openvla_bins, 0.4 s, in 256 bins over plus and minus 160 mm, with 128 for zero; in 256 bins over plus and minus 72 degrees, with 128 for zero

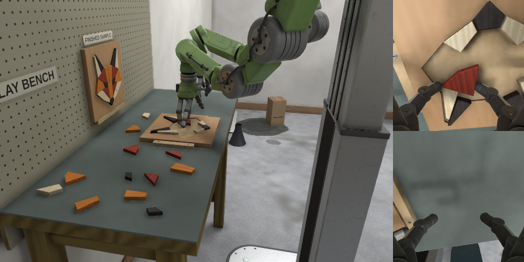R 13 -159 1341, -1 92 40, 38 -37 85, 126, tips 18 -98 132, 18 106 126, -18 41 146, -18 -41 146. L -29 -47 1162, 0 92 39, -34 37 -86, 126, tips 18 102 129, 18 -106 126, -18 -33 147, -18 33 147. Base. Camera 449, 0 -92 -39

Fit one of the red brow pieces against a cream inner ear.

128 128 128 128 128 128 255 128 126 127 128 128 128 128 128 128 128 128 128 117 126 133 128 128 128 255 128 128 128 128 128 128 128 127 128 128 130 128 128 128 128
